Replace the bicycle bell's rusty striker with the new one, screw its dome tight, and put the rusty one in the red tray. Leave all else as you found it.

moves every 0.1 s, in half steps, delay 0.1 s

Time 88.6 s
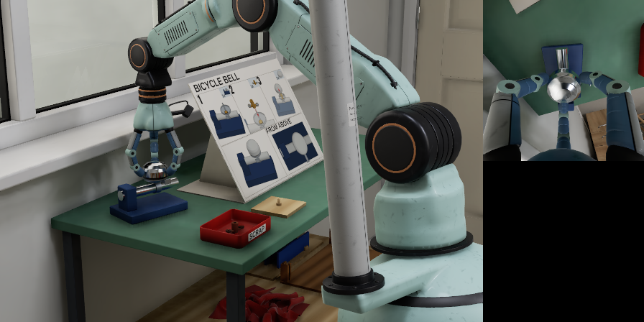C517 R454630676500600500510500400055t500466647i532518646m470518647e513536621

R500500500500532500500t500515495i479489492m519488492
R500500500500556500500t500515495i481490493m518489493
R500500500500580500500
R500500500500596500500
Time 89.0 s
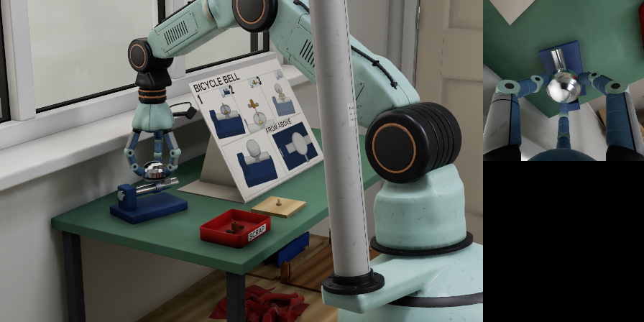C517 R454630675500600500486500401051t500467646i530517646m471517646e513536621

R500500500500602500500
R500498500500602500500
R500500500500604500500
R500500500499606502500
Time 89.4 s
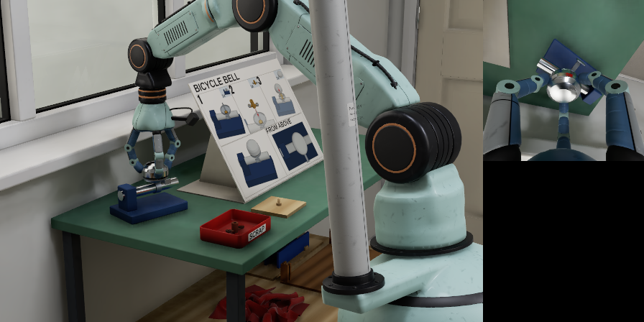C517 R454630675500600500423500436051t500467646i530517646m471517646e513536620

R500500500499604502500
R500500500500604500500
R500500500500604500500
R500500500500604500500i481490493m517488493
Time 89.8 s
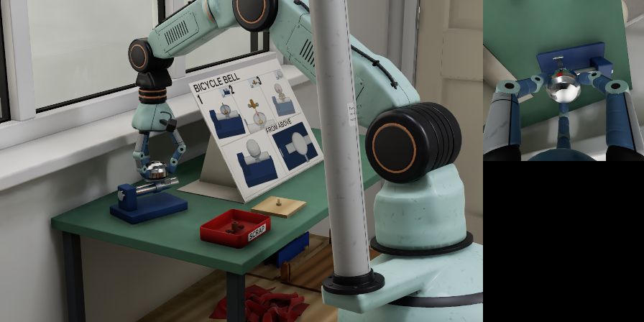C517 R454630675500600500401500510051t500467646i530517646m471517646e513536620

R500500500500604500500
R500500500499604502500
R500500500499604502500
R500500500500604500500
